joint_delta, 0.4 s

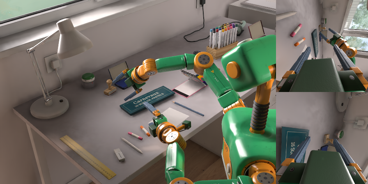R joints -35 129 28 77 86 -54 -31, 507 -444 84, 57 -43 -69, 54 -44 72, 80. L joints 85 6 -85 102 24 -32 160, 383 -226 102, 38 -91 -18, 20 -11 97, 80. Torso joints 526. Camera 357 833 858, 5 -85 -52, -100 -3 -5

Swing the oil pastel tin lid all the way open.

R487497497500479529501500 L447490518493436497507500
